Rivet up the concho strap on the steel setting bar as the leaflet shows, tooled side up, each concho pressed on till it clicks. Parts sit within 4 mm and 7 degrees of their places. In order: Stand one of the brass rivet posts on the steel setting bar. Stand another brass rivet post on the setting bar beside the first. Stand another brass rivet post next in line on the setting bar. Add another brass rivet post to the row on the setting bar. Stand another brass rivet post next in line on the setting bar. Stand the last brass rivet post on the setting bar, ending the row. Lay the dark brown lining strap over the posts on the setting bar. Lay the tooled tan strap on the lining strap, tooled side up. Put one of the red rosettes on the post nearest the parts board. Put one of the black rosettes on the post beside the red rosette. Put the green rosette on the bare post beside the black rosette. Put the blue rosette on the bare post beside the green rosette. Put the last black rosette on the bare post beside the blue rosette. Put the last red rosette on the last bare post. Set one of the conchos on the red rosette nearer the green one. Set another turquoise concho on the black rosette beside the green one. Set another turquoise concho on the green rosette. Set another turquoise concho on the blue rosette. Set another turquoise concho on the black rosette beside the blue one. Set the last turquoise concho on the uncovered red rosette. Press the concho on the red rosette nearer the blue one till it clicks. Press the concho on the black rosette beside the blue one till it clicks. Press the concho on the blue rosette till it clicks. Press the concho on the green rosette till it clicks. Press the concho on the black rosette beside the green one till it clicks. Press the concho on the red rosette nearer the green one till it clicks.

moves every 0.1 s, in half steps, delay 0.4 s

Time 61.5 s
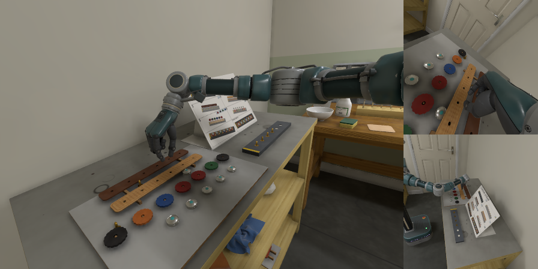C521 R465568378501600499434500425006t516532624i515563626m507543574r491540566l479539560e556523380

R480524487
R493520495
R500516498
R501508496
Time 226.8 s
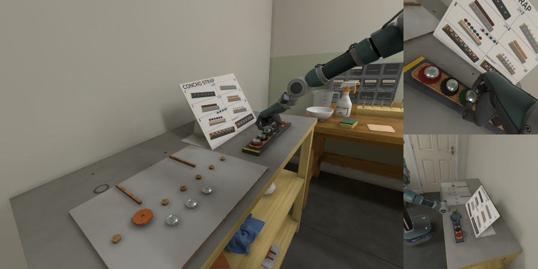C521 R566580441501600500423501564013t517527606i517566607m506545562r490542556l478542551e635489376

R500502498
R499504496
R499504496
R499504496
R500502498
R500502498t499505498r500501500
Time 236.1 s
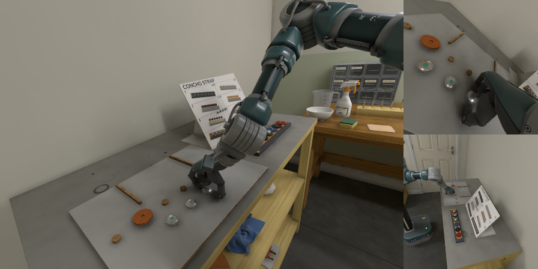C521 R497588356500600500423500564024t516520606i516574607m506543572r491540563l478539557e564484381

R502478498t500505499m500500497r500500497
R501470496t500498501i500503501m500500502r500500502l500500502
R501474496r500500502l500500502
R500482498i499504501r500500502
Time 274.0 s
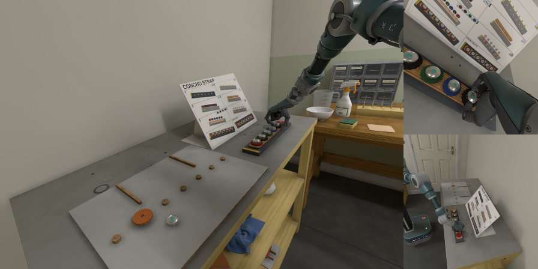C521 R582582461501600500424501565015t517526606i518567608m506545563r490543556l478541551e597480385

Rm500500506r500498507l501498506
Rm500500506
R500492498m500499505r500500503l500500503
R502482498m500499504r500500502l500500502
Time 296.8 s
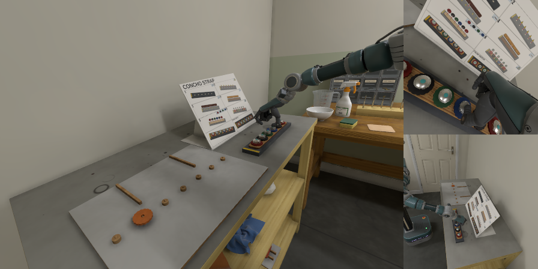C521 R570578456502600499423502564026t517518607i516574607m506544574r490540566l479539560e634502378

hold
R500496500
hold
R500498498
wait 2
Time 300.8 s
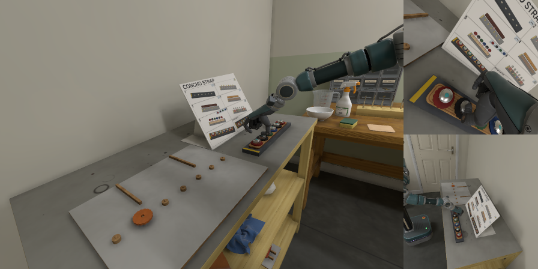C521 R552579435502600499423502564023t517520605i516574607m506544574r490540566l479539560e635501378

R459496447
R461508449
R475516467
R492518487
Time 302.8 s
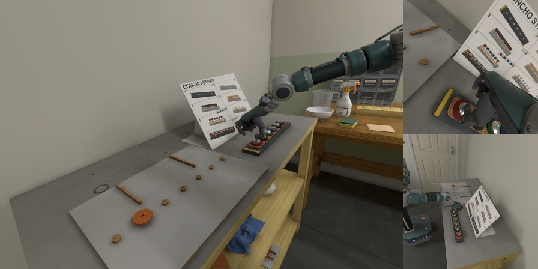C521 R543577424501600500423501564025t517519607i516574607m506544574r490540566l479539560e634502378

R502456498t499488513i499514515
R503444496t499486516i499513516
R514430486t501488510i500511509
R529422474t502493505i500506503
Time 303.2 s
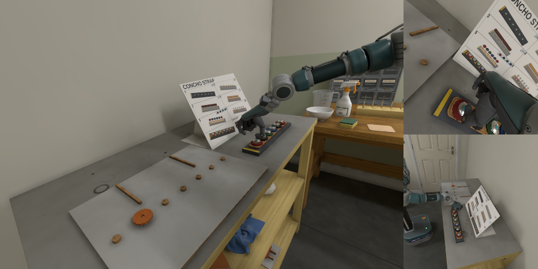C521 R543576424501600500423501564025t516519606i516575607m506544574r490540566l479539560e634501378

R543422462t501497501e543450460
R551430457t500497500
R549442459t498498500
R542454464
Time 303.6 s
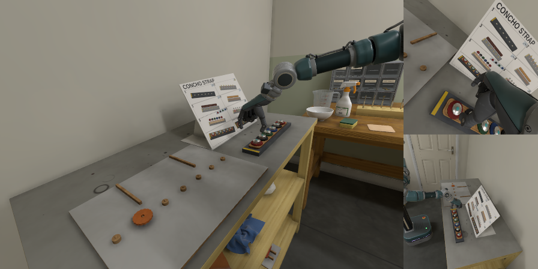C521 R544565424501600500423501564051t516502623i515593625m506544574r490540566l479539560e637497376

R529468474
R520478481
R513486488
R507492493
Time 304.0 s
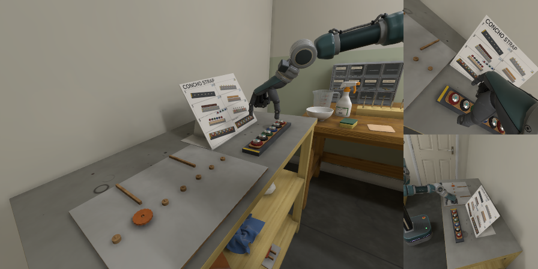C521 R554550416501600500423500564057t516498624i515596626m506544574r490540566l479539560e646486366

R501496496
hold
hold
hold
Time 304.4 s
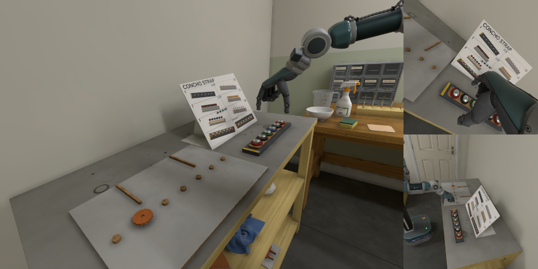C521 R558544412501600500423501564057t515498625i515596626m506544574r490540566l479539560e650482360

hold
hold
hold
hold
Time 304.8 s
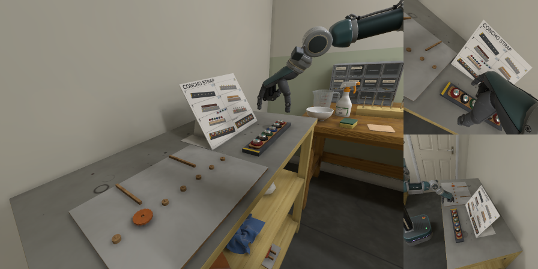C521 R559544412501600500423501564057t515498625i515596626m506544574r490540566l479539560e651482360

hold
hold
hold
hold
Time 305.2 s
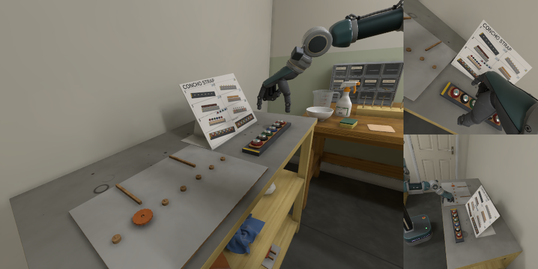C521 R559544412501600500423501564057t515498625i515596626m506544574r490540566l479539560e651482360

done
